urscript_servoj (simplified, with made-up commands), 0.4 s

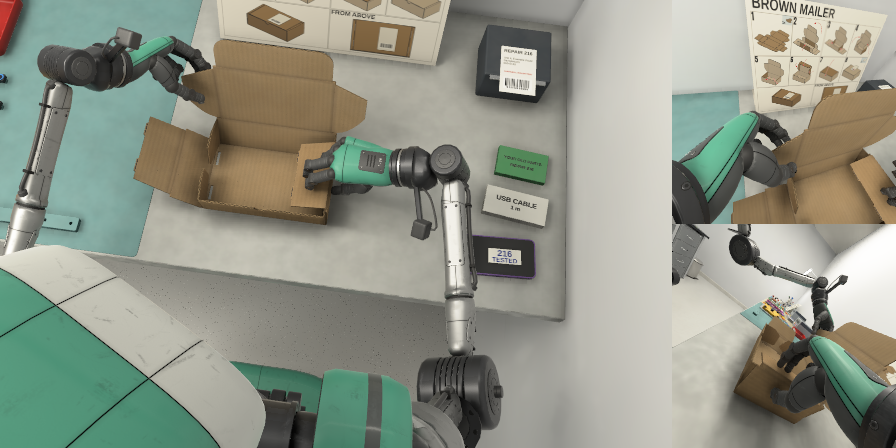R joints 24 26 -16 78 96 -81 -85, 468 -116 863, 4 50 -86, 1 86 50, 32, tips 15 23 125, 24 70 125, 6 70 125, -10 40 66, -21 39 60. L joints 31 13 -9 88 45 -74 28, 580 105 939, -11 -67 -74, -99 0 14, 27, tips 15 -26 125, 24 -69 126, 6 -68 126, -10 -40 66, -22 -40 59. Torso joints 307. Base. Camera 49 -169 1829, 34 2 -94, 14 -99 3
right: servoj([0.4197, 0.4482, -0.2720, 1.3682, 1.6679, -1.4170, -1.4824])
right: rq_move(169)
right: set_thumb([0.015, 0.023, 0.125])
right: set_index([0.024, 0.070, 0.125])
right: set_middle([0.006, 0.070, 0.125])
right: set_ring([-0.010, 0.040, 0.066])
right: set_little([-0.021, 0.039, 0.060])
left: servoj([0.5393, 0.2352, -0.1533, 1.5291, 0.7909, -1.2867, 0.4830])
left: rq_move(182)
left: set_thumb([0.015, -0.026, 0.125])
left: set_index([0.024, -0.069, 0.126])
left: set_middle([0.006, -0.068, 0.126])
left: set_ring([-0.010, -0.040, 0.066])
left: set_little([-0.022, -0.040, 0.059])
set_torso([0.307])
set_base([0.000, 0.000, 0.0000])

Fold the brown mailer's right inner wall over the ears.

right: servoj([0.4181, 0.4487, -0.2734, 1.3611, 1.6609, -1.4124, -1.4840])
right: rq_move(209)
right: set_thumb([0.016, 0.025, 0.124])
right: set_middle([0.006, 0.062, 0.123])
left: servoj([0.5368, 0.2369, -0.1574, 1.5311, 0.7901, -1.2797, 0.4864])
left: rq_move(212)
left: set_thumb([0.015, -0.033, 0.125])
left: set_index([0.024, -0.063, 0.126])
left: set_middle([0.006, -0.062, 0.126])
